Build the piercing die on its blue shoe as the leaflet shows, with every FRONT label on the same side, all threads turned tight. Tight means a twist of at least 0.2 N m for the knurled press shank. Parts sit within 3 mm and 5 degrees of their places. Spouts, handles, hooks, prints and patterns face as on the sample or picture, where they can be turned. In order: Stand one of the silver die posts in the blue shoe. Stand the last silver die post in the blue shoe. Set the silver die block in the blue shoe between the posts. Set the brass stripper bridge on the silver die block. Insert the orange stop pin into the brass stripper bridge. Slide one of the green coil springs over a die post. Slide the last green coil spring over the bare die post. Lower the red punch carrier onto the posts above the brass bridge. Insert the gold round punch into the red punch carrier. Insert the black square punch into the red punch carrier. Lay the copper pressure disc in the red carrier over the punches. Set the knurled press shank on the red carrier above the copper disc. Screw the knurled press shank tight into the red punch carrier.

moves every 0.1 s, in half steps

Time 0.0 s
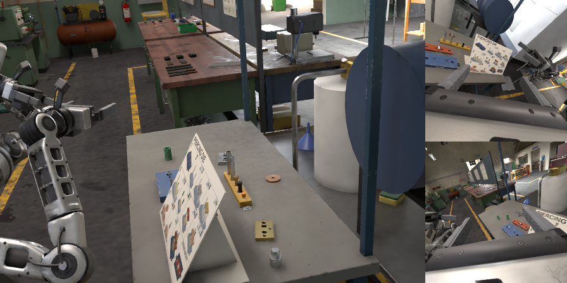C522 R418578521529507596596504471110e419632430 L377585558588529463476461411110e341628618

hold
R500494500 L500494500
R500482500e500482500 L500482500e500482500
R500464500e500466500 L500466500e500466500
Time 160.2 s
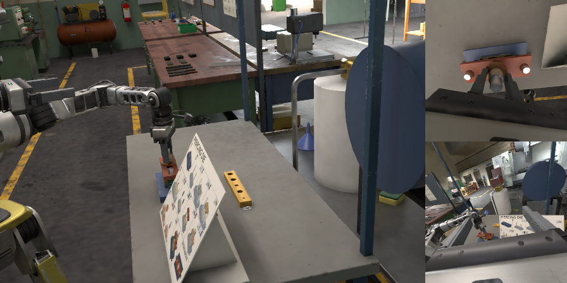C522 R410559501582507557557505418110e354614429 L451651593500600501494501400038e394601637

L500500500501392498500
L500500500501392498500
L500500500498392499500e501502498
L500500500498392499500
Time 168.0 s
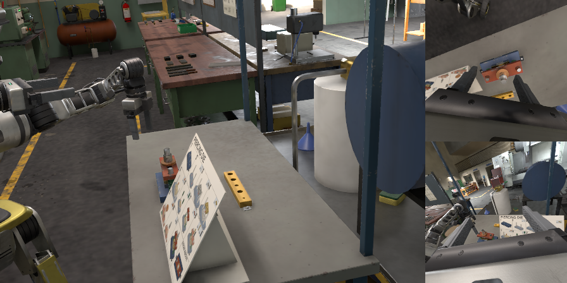C522 R410559501582507557557504418110e354614429 L433624589501600501536499593080e391600638

L500500500
hold
hold
hold
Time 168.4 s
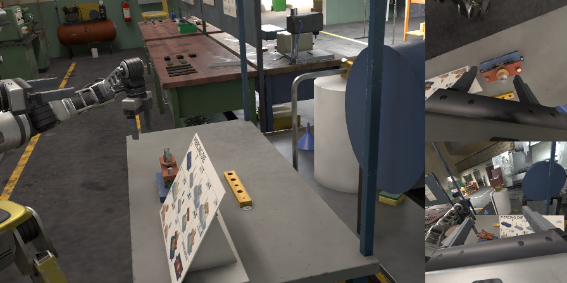C522 R410559501582507557557505418110e354614429 L433624589501600501536499593080e391600638

hold
hold
hold
hold
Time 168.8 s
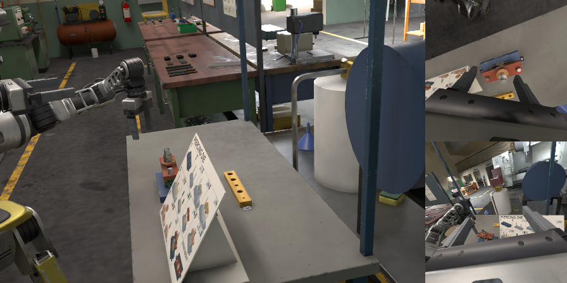C522 R410559501582507557557504418110e354614429 L433624589501600501536499593080e391600638

done
